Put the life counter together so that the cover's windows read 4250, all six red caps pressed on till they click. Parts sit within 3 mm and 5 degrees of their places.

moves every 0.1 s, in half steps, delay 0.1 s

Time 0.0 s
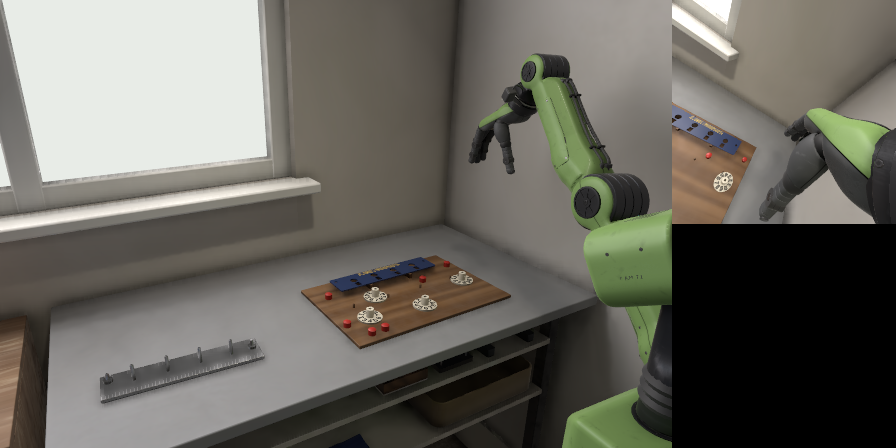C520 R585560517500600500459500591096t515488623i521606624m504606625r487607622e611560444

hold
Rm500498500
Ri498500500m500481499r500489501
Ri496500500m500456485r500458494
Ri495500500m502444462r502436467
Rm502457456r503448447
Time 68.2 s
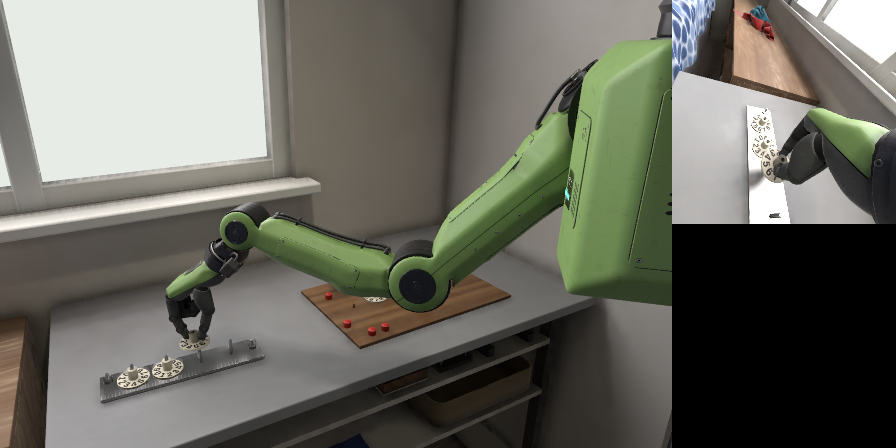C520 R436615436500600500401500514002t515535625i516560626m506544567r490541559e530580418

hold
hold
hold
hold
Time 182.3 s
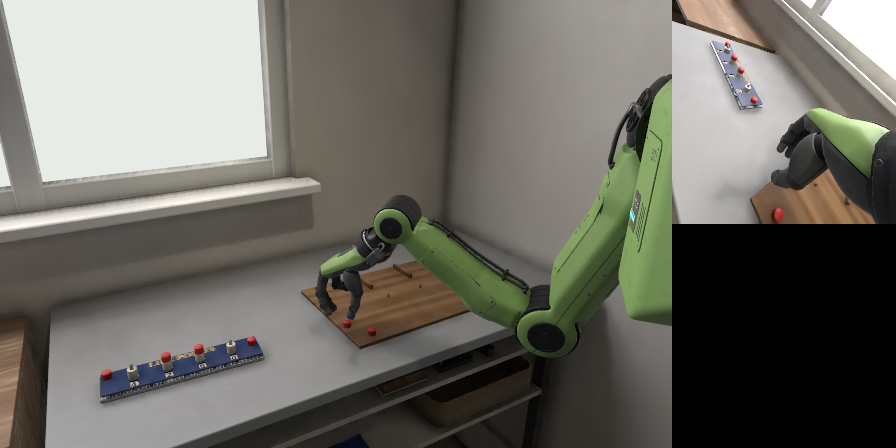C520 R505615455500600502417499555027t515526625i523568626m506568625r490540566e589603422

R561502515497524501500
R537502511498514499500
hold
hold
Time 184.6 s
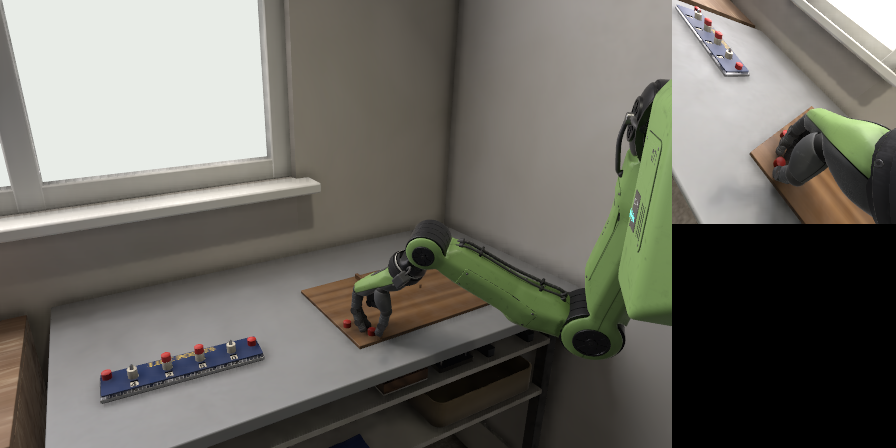C520 R515627457500600500424500564015t515532625i523561626m506563625r490540566e601604422

Rt500506500i500493500m500495500
Rt500501499i500498499m500495500
Rt501508498i499494498m500497499
Rt502519493i498490496m500494496r500501498
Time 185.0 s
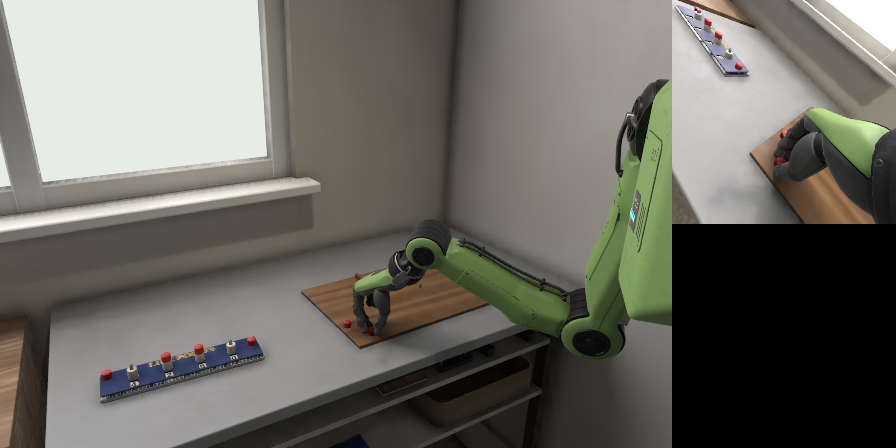C520 R515627457500600500424500564010t514533626i524558626m506558626r490540566e600604422

Rt503527489i498487495m499491494r500500497
R500484500t503522492i498489496m499492496
R500456500500502500500t503519493r500500497
R484436496500500500500m500491496r500500497
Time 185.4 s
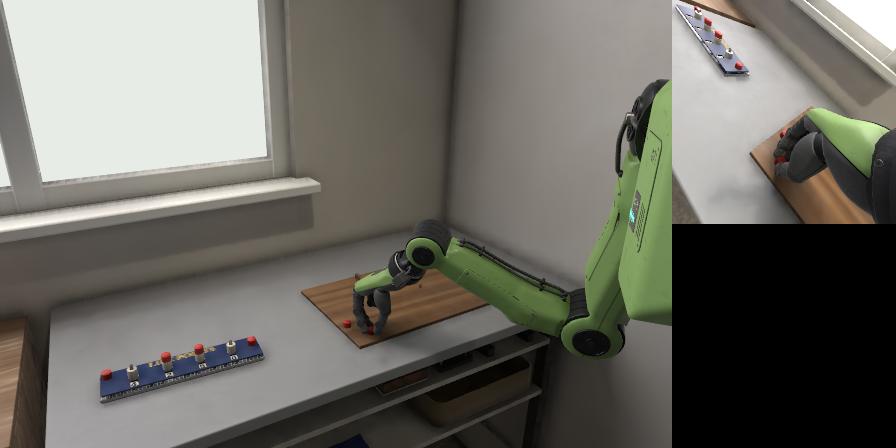C520 R516625457500600500424500565006t514537624i525557626m506559625r490540563e599604423

R456436490500492500500
R429454483500482500500r500500497
R409480479500474500500
R400496475500472500500
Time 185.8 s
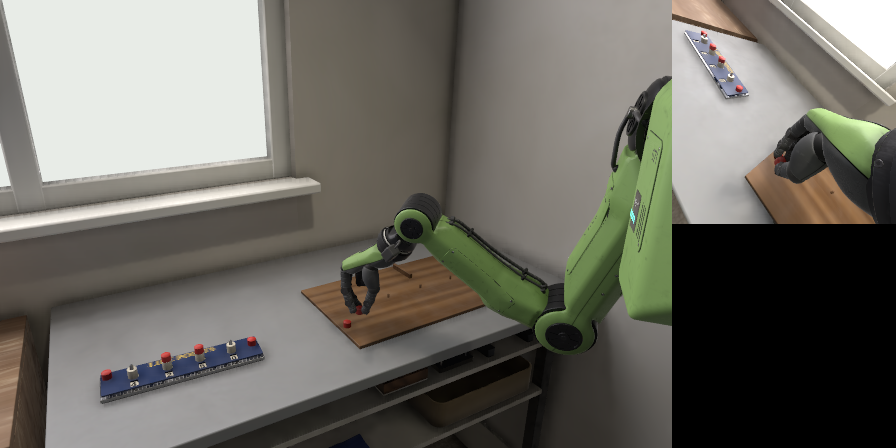C520 R507614456500600500420500560006t514537624i525557626m506559625r490540560e588602423

R397502476500472500500t504520493i497488496r500501498
R395502475500474500500t504522491i496487495m500489495
R395502475499476502500t504525490i496485494m499488494r500501498
R396502473501478503500t504526489m499488494r500501499
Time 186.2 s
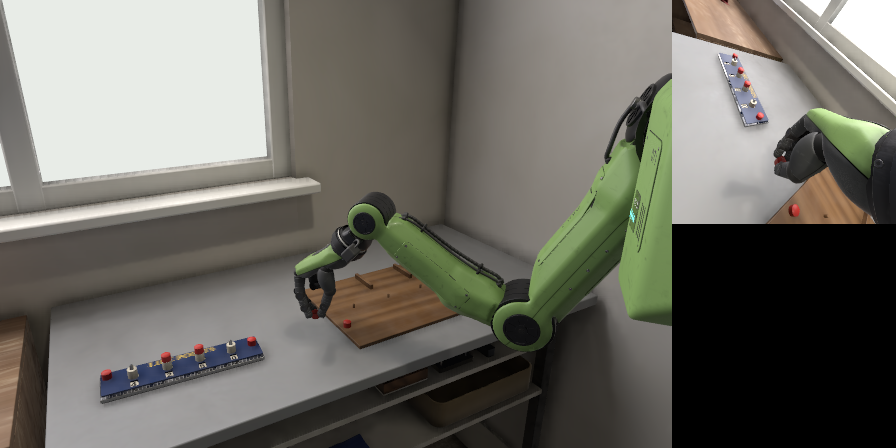C520 R483614450501600500409501541006t514536624i524557626m506559625r490541557e565595418

R396502473501478503500
R398502474500482500500t505526489r500501499
R402502476499484502500
R415502479501488503500
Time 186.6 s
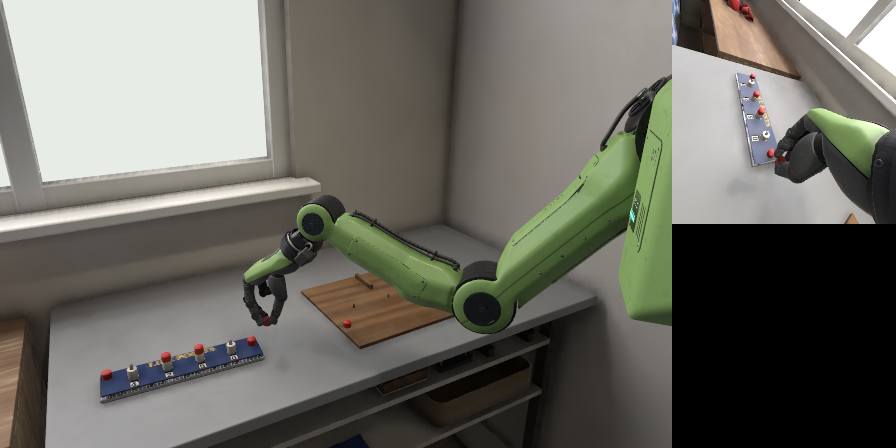C520 R464614446501600500404501528006t514537624i524557626m505558625r490542556e553587417

R436502486501492503500
R461502490499496502500
hold
Ri496484493
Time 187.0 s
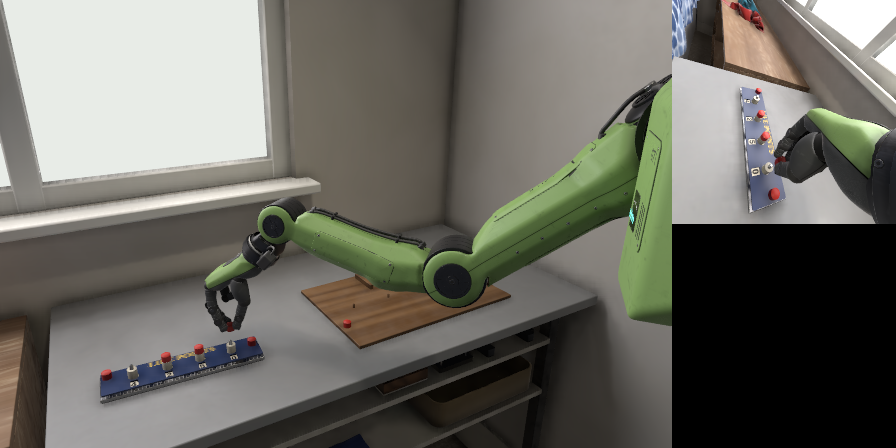C520 R450614442500600500402500521006t515537624i524557626m505558625r490543556e543577417

R500500500
hold
hold
hold
